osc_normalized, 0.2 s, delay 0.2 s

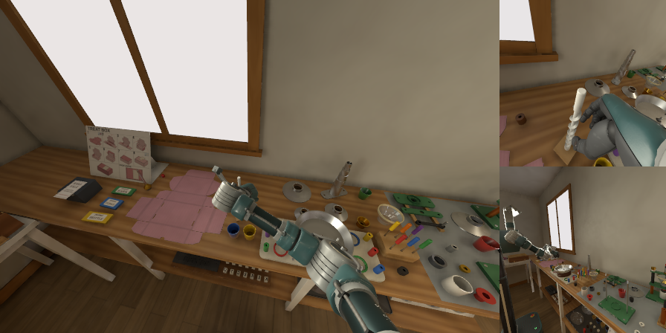R 562 154 166, 28 30 -91, 73 -68 0, 16, tips 15 26 124, 15 70 125, 6 43 74, -10 41 66, -22 39 60. Base. Camera 136 19 727, 73 18 -66, 23 -97 0

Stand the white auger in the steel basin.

[0.009, 0.008, -0.005, 0.000, 0.000, 0.000, 0.86, 0.001, 0.016, 0.000, 0.001, -0.020, 0.000, 0.000, 0.000, 0.000, 0.000, 0.000, 0.000, 0.000, 0.000, 0.000, 0.000, 0.000, 0.000]
